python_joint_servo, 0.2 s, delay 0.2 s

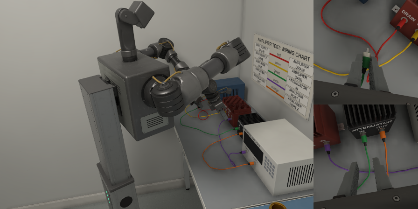R joints 102 -8 -122 102 -71 -15 40, 519 -43 144, 41 -16 -90, -36 -93 0, 26. L joints 91 25 -124 113 -62 -48 4, 551 218 90, 58 9 -81, 13 -99 -1, 13. Torso joints 837. Base. Camera -294 -930 836, 38 81 -45, 88 -47 -11
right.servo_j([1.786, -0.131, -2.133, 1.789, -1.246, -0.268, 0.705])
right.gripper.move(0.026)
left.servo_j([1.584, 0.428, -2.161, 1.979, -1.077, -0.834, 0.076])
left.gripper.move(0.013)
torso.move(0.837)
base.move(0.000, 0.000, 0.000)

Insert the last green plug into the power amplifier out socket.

right.servo_j([1.784, -0.131, -2.134, 1.785, -1.245, -0.268, 0.702])
left.servo_j([1.541, 0.384, -2.128, 1.809, -0.646, -0.688, -0.668])
left.gripper.move(0.000)
